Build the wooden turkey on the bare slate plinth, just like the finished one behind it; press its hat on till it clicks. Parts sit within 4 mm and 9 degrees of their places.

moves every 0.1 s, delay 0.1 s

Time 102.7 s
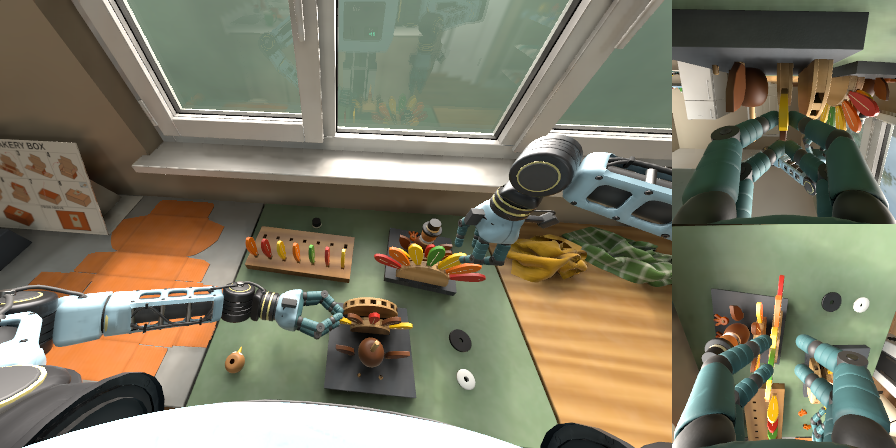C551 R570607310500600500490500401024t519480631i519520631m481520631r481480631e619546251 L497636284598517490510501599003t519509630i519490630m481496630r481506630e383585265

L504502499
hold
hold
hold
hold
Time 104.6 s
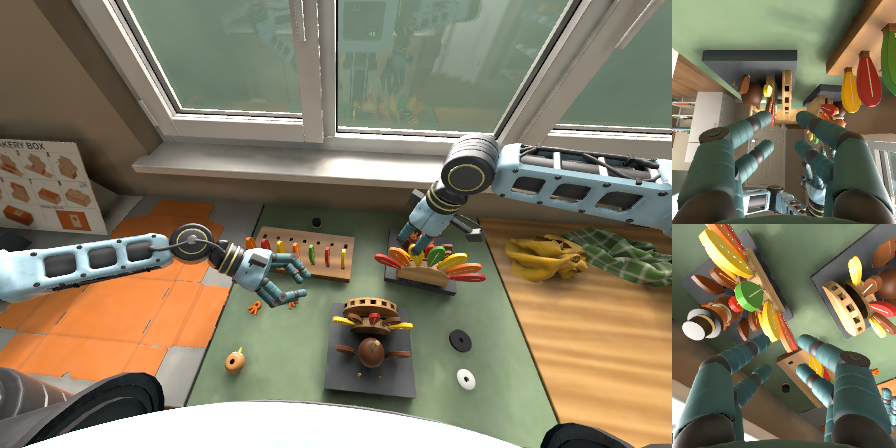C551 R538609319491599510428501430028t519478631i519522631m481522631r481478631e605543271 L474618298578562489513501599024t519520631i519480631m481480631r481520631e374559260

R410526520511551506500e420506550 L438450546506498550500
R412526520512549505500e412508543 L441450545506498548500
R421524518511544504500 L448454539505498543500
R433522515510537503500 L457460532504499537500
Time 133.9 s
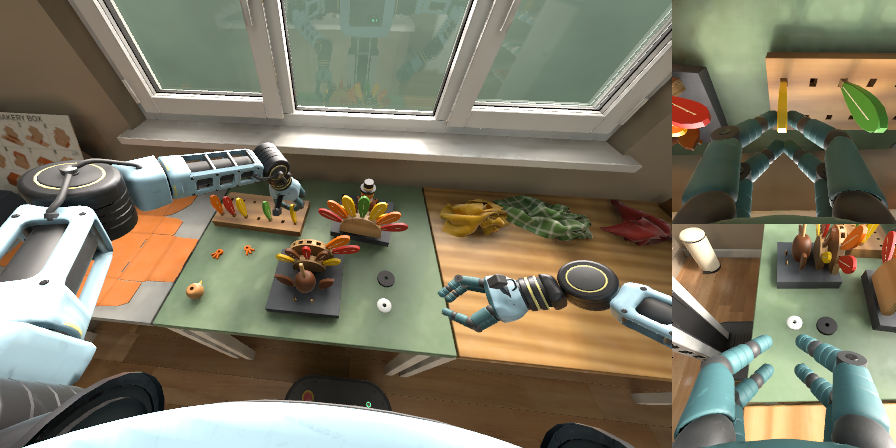C551 R560629288428569510511498599023t519480631i519520631m481520631r481480631e624557218 L462634373505594534401499516004t519508631i519488631m481494630r481505631e411559299

Lt500485493i500524488m500519489
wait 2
L500492499
L500483499500501500500
L500468499500502500500
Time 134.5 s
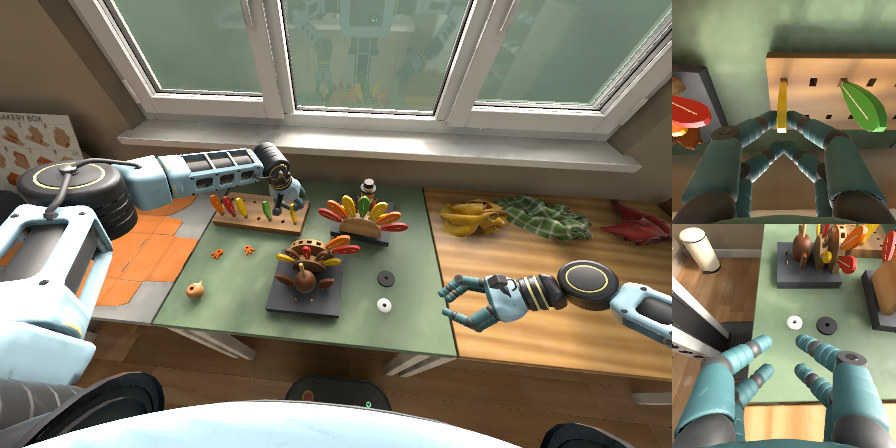C551 R560629288428569510511498599023t519480631i519520631m481520631r481480631e624557218 L462632373505594534401499517003t519508631i519488631m481495630r481505630e410558299

L500458498499504500500
L504457494498511500500
L511462487495518501500
L522471476493530503500
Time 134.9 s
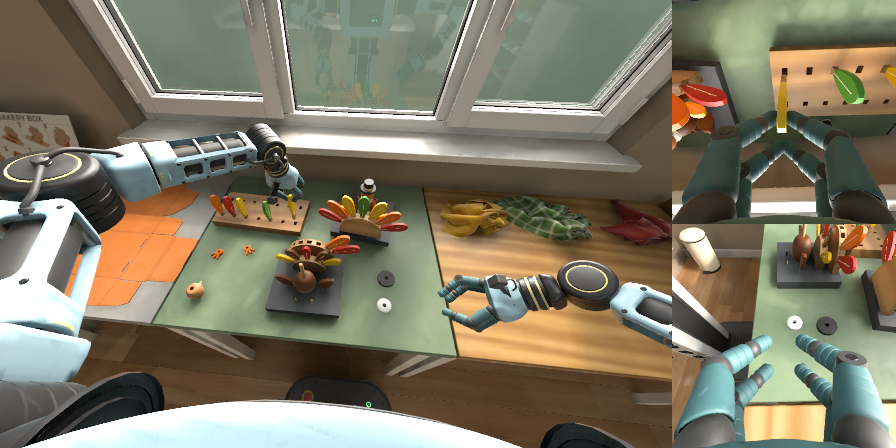C551 R560629288428569510511498599023t519480631i519520631m481520631r481480631e624557218 L463622372507594533403499523003t519508631i519488631m481495630r481505630e409555299

L532477466491539504500
L540483458489547506500
L546486452489551508500
L548488449490553510500
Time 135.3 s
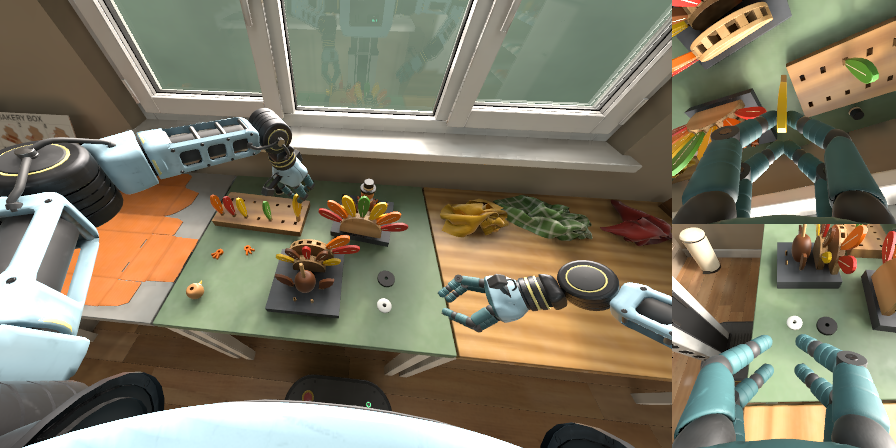C551 R560629288428569510511498599023t519480631i519520631m481520631r481480631e624557218 L473615362513597519419499559003t519508631i519488631m481495630r481505630e409552299

L550489448491554511500
L549490449493553512500
L548491450494552512500
L542494455496546511500
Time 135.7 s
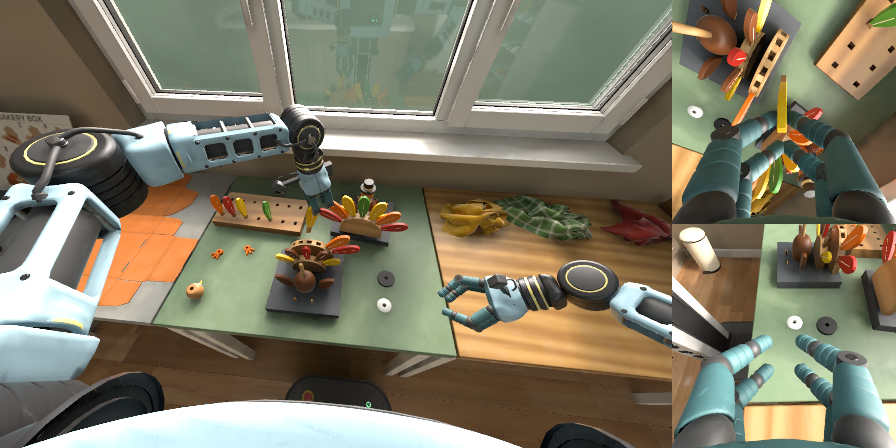C551 R560629288428569510511498599023t519480631i519520631m481520631r481480631e624557218 L488611346507600505464498593003t519508631i519488631m481495630r481505630e418550302

L534497462497539509500e535493506
L523501472498528507500
L513504481499519505500
L505506489
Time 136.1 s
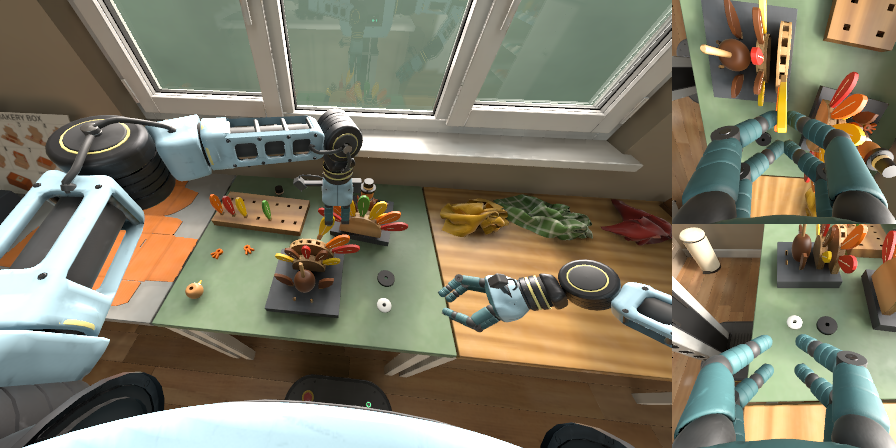C551 R560628288428569510511498599023t519480631i519520631m481520631r481480631e623557218 L498610334497600500506500600003t519508631i519488631m481495630r481505630e429547304

L500505495500505501500
L498504498
L498503499
L498502499
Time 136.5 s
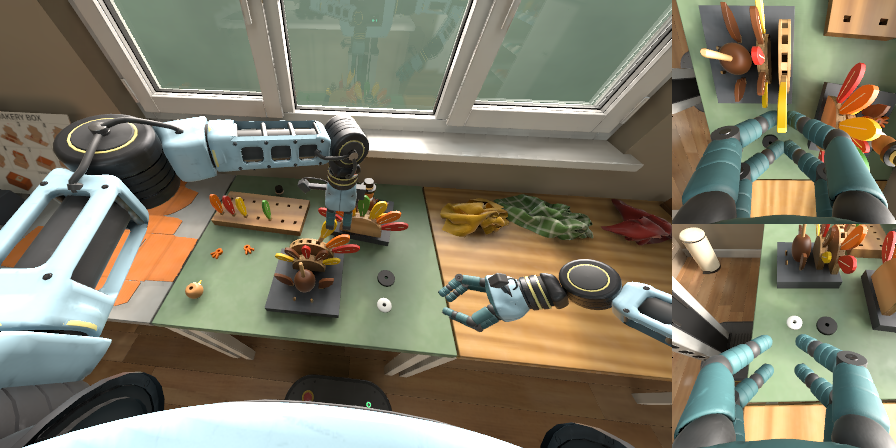C551 R560628288428569510511498599023t519480631i519520631m481520631r481480631e624557218 L499611333496600500510500599003t519508631i519488631m481495630r481505630e430547304

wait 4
L499500499
hold
L498501499
hold
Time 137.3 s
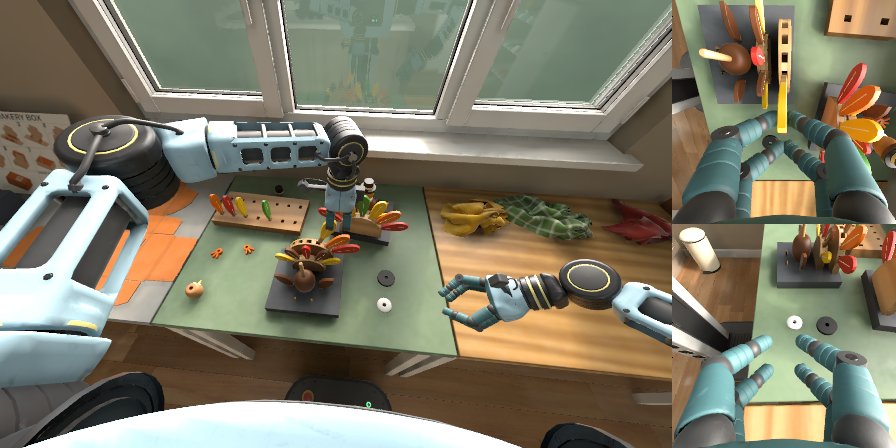C551 R560628288428569510511498599023t519480631i519520631m481520631r481480631e624557218 L499612333496600500510500599003t519508631i519488631m481495630r481505630e430547304

L498500499
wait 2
L498501500
L498502500
L497504500
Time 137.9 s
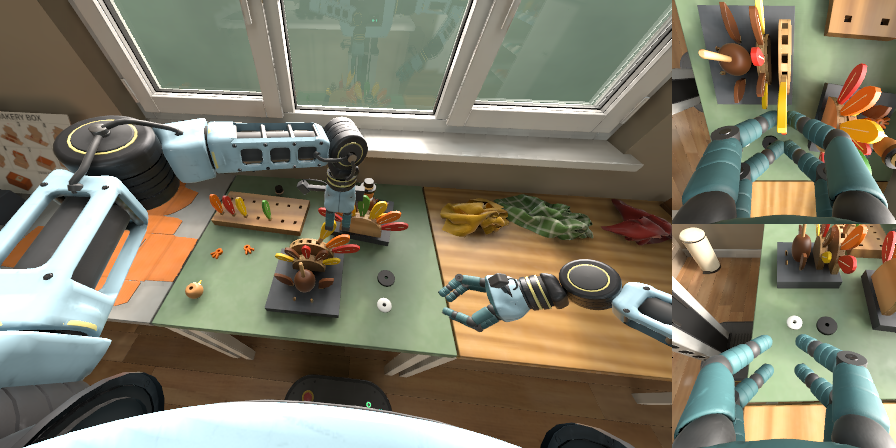C551 R560628288428568510511498599023t519480631i519520631m481520631r481480631e624557218 L498612333496600500510500599003t519508631i519488631m481495630r481505630e430547304

L497505500
L496505500
L496506500
L495508500500499500500
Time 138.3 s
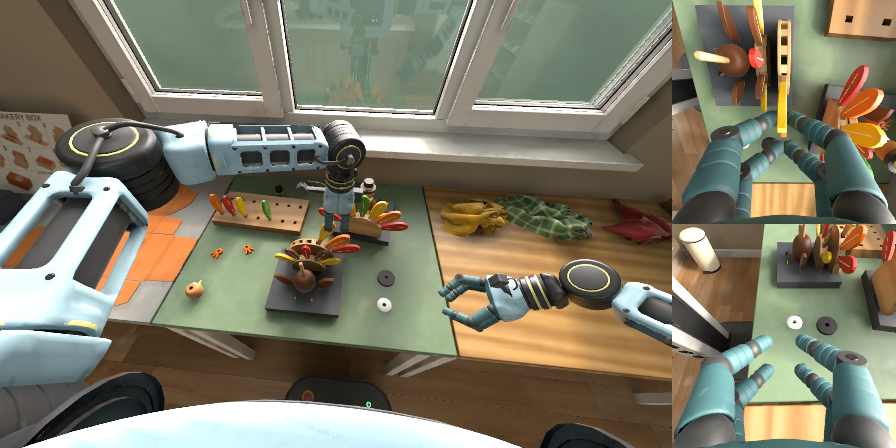C551 R560628288428569510511498599023t519480631i519520631m481520631r481480631e624557218 L498614334496600500510500599003t519508631i519488631m481495630r481505630e429548304

L495510500
L494513501499499500500
L493515501
L494512501
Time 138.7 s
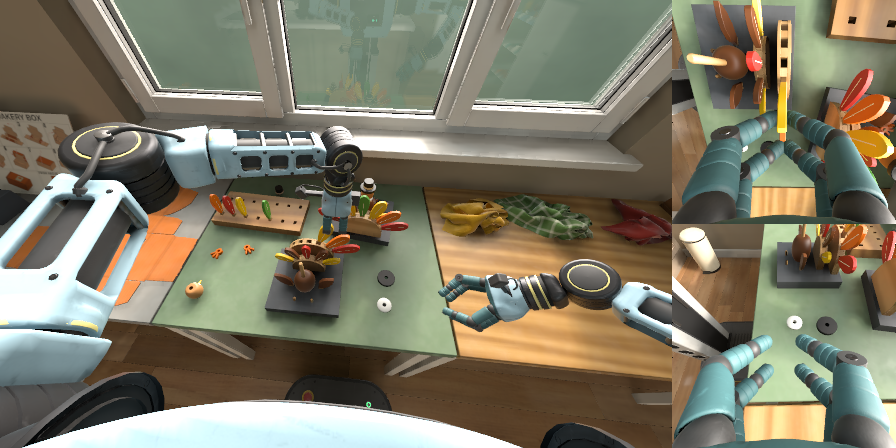C551 R560628288428569510511498599023t519480631i519520631m481520631r481480631e624557218 L496617334496600500509500600003t519508631i519488631m481495630r481505630e429549304

hold
hold
hold
Lt500493497i500512495m500510495r500490495
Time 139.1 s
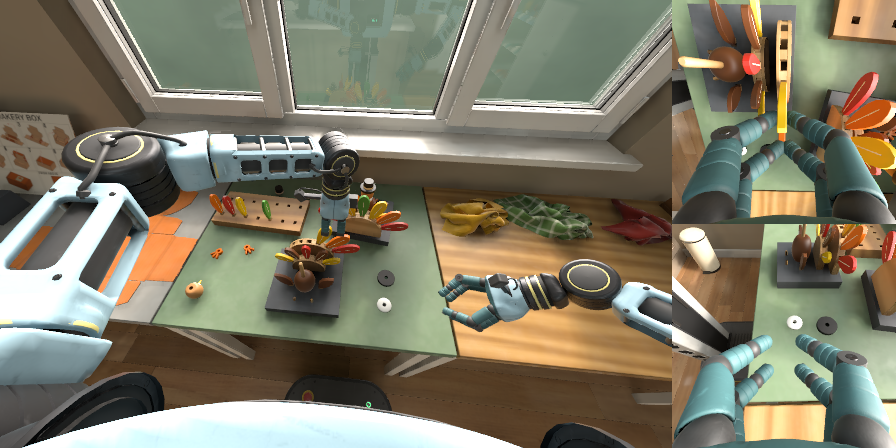C551 R560628288428568510511498599023t519480631i519520631m481520631r481480631e623557218 L495620334496600499509501600003t519508631i519488631m481495630r481505630e428551305

Lt501500500i500499500m500501500r500501500
L499500499t500502500i500498500m500498500r500502500
L499499499t500504500i500496500m500496500r500504500
L502493498500500500500t500511500i500491500m500489500r500511500
L504485498t500513500i500488499m500487500r500513500
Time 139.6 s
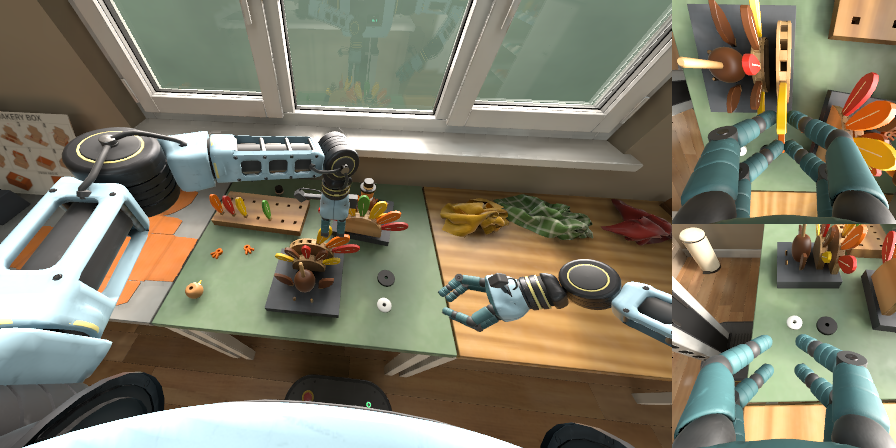C551 R560628288428569510511498599023t519480631i519520631m481520631r481480631e624557218 L495620334496600499509501600009t519510631i519485631m481492630r481508631e428551304

L505474498500498500500t500509500i500494499r500511500
L503468500500494499500i500499500m500493501
L491472507500487497500
L476482517500478494500
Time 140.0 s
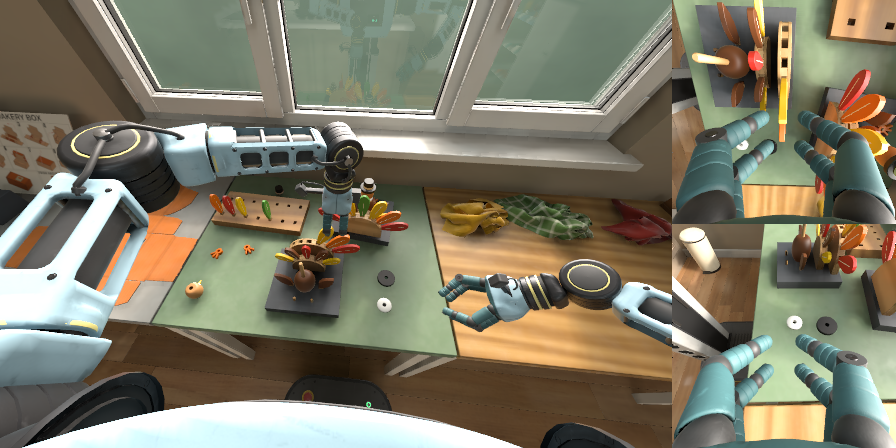C551 R560628288428568510511498599023t519480631i519520631m481520631r481480631e623557218 L497614334496600499508501600029t519522631i519477631m481480631r481520631e429548304

L457495529501467491500m500499500r500501500
L442505539502458489500
L432512546504452488500
L427516549506449488500
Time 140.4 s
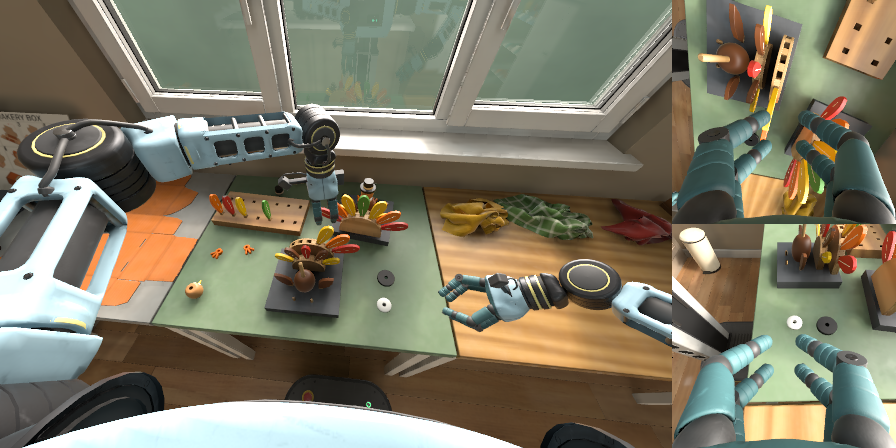C551 R560628288428568510511498599023t519480631i519520631m481520631r481480631e623557218 L487610342504600500479501598028t519522631i519478631m481478631r481522631e419548302

L426518549508448489500
L426519549510448490500
L427519548511449492500e470507483
L430519547511451493500
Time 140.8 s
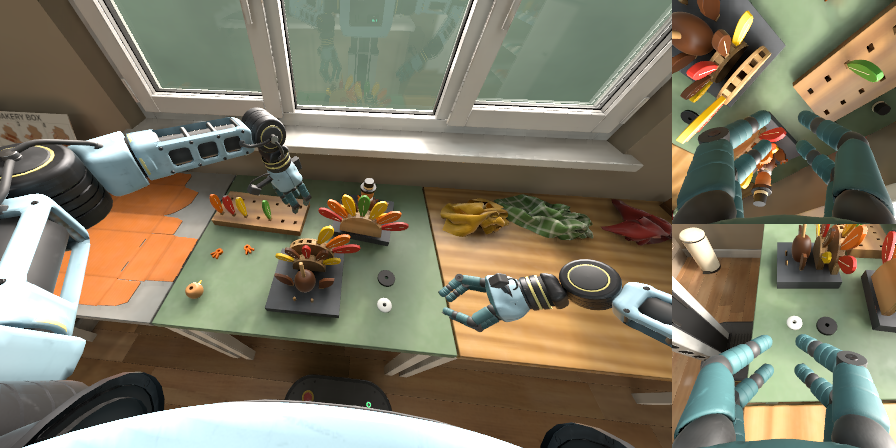C551 R560628288428568510511498599023t519480631i519520631m481520631r481480631e624557218 L466615357514598512431501572028t519522631i519478631m481478631r481522631e405552297

L437519542511456495500
L448517535510463497500
L462516525507473499500
L475513516505482500500
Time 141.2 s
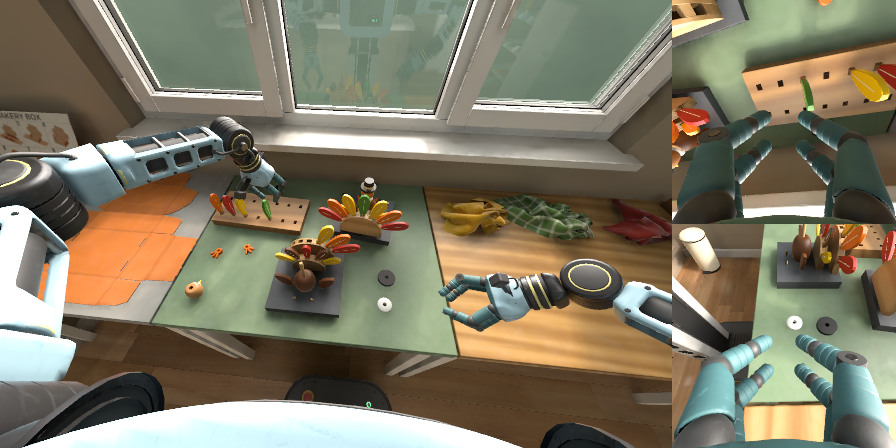C551 R560628288428569510511498599023t519480631i519520631m481520631r481480631e624557218 L446621372510595528405501531028t519522631i519478631m481478631r481522631e399554293

L487511508
L495508503
L498505501
hold
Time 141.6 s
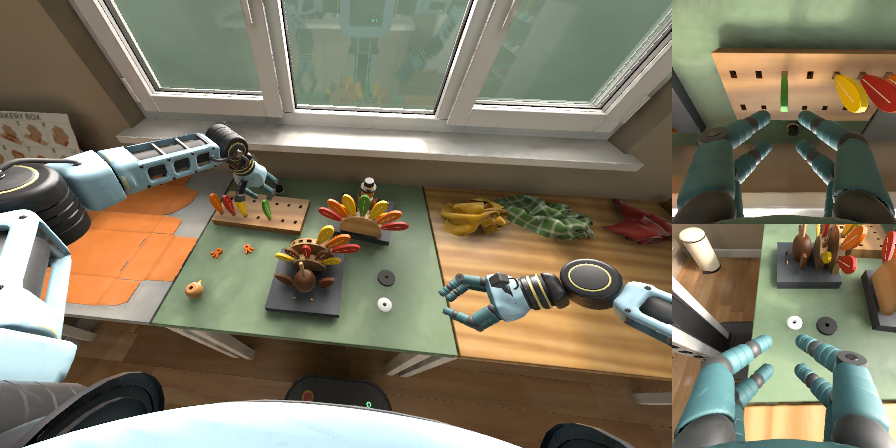C551 R560628288428569510511498599023t519480631i519520631m481520631r481480631e624557218 L440625376506594533401500516028t519522631i519478631m481478631r481522631e399555293

L500501499
L500500499
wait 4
L500499499
hold
hold
L501508499t500495500i500505500m500505500r500496500
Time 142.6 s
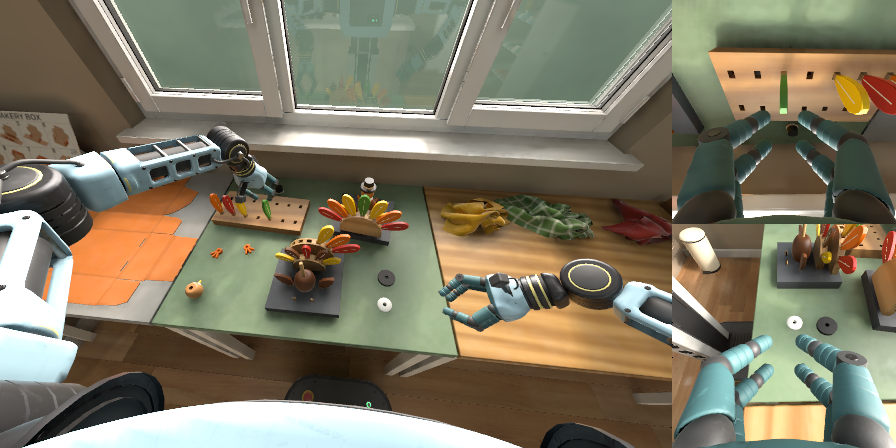C551 R560628288428569510511498599023t519480631i519520631m481520631r481480631e624557218 L440626376505594534401500516028t519522631i519478631m481478631r481522631e399556293

L501515499
L501519499t500495500i500506500m500505500r500496500
L500517499t500495500i500506500m500505500r500496500
L500511499t500495500i500505500m500505500r500496500
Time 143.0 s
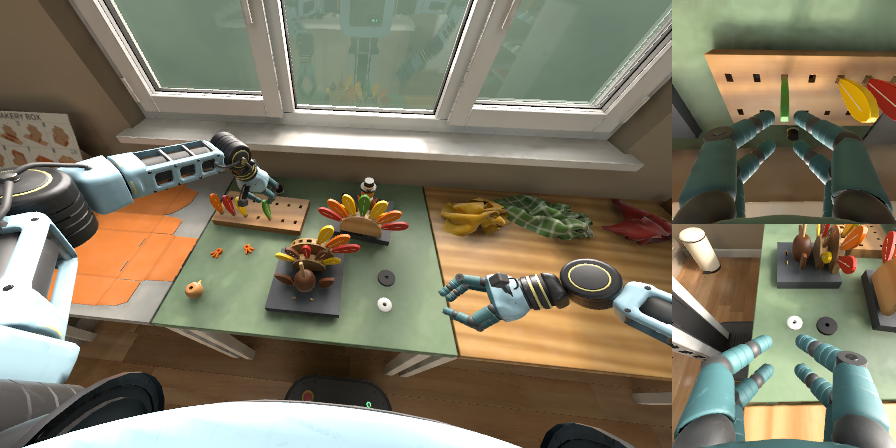C551 R560628288428569510511498599023t519480631i519520631m481520631r481480631e624557218 L440630376505594533401500516017t519517631i519484631m481483631r481518631e400557294

Lt500495500i500506500m500505500r500496500
Lt500495500i500506500m500505500r500496500
Lt500495500i500506500m500505500r500496500
Lt499500500i500501499m500505500r500496500
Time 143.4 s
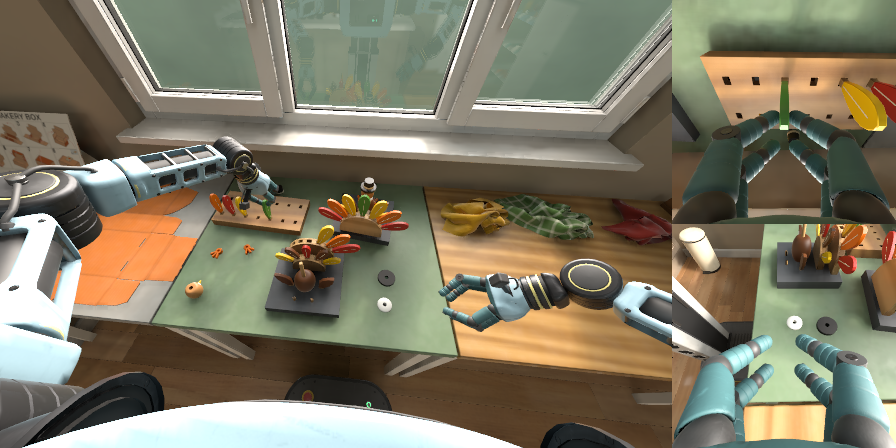C551 R560628288428569510511498599023t519480631i519520631m481520631r481480631e624557218 L440632376505594534401500516006t519511631i519489632m481489631r481513631e400558294

Li500500499m500505500r500496500
Lt500501499m500505500r500496500
Lr500496501
Lr500496500
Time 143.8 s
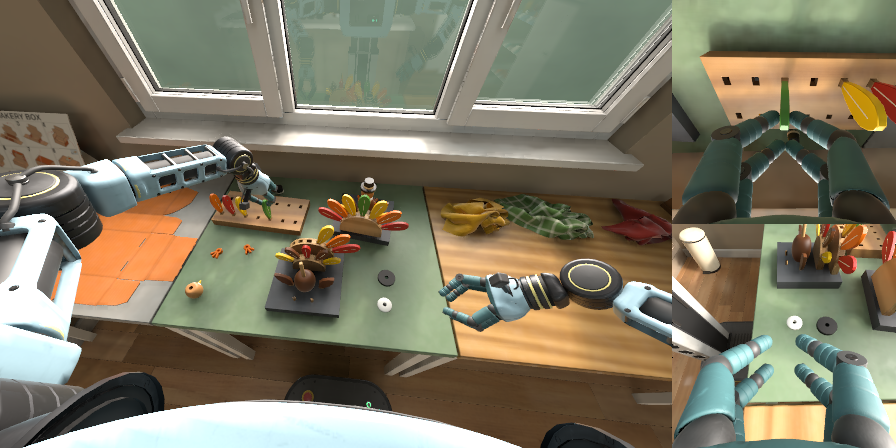C551 R560628288428569510511498599023t519480631i519520631m481520631r481480631e624557218 L440632376505594534401500516008t518512631i519488631m481494631r481509631e400558294

Li500502499r500499499
Lt500494498i500510496m500510495r500491496
Lt500489495i500518492m500518490r500484491
Lt500485493i500522489m500522486r500479488
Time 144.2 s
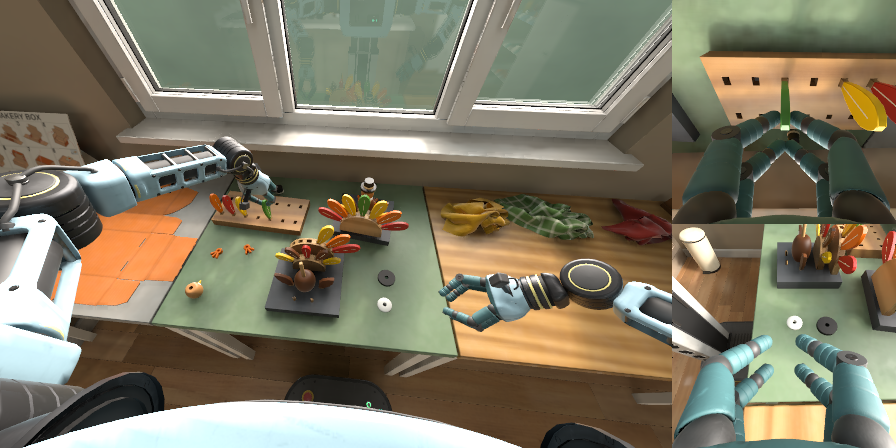C551 R560628288428569510511498599023t519480631i519520631m481520631r481480631e624557218 L440632376505594534401500516005t519511631i519490631m481495631r481507631e400558294

Li500520489m500521487
L500498499t500487494
L500492499
L500484498
L504473494501505500500
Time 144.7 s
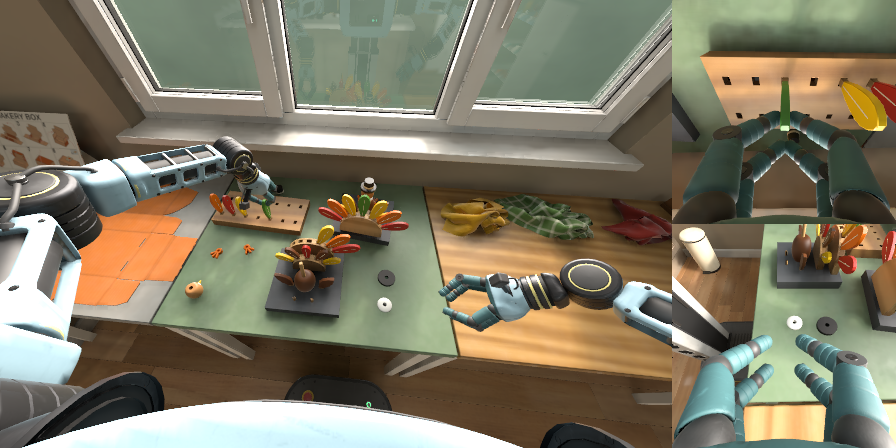C551 R560628288428569510511498599023t519480631i519520631m481520631r481480631e624557218 L440632376505594534401500516003t519511630i519491630m481496630r481507630e400558294

L511466487501512500500
L524463475500525500500
L535466463500538500500
L545469454500548500500
